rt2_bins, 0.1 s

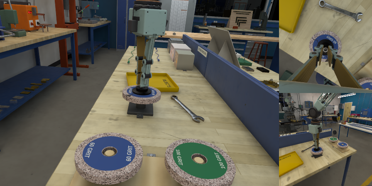R 548 -641 125, 0 0 -100, -87 -49 0, 17. Base. Camera -151 -644 358, 92 2 -38, 4 -100 6

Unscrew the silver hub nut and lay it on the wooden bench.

0 126 128 133 128 128 126 254 128 128 128
